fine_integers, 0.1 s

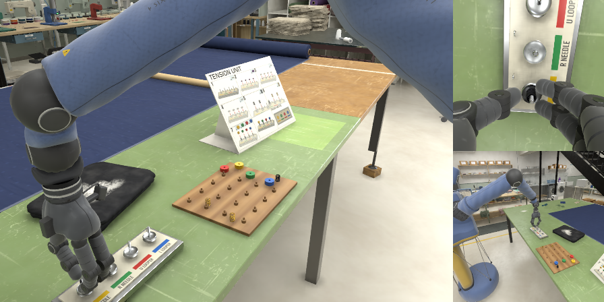R 795 -382 915, 0 0 -100, -98 19 0, 17, tips 0 -21 176, 15 18 178, -15 20 178. Base. Camera 358 16 1422, 31 -85 -43, -94 -35 0
79467,-38177,91467,20007,-24195,32,1718,0,-2061,17630,1517,1848,17769,-1517,1966,17836,0,0,0

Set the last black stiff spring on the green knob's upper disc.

79258,-38814,93487,20008,-24195,25,1737,0,-2114,17607,1517,1837,17765,-1517,1947,17843,2,-3,-2
